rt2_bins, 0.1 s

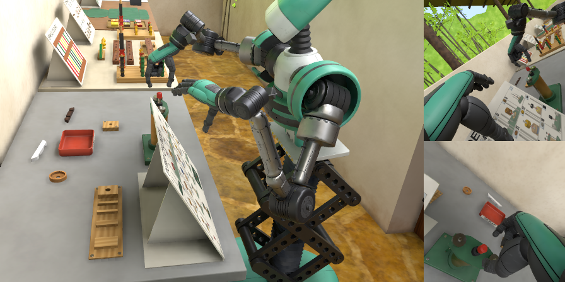R 475 -114 1074, -1 0 -100, 100 1 -1, 29, tips 15 16 125, 15 78 126, 6 44 74, -10 40 66, -21 39 59. L 410 206 1118, 31 -52 -80, -41 69 -60, 96, tips 15 12 123, 21 -106 124, 4 -106 125, -13 -107 122, -28 -104 102. Base. Camera 584 1169 1536, -20 -86 -46, -98 19 7

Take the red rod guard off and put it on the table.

0 128 128 123 128 128 128 178 128 128 128 128 128 128 128 128 128 128 128 128 128 128 128 128 128 128 128 128 128 0 128 128 128 128 128 128 128 128 128 128 128 128 128 128 128 128 128 128
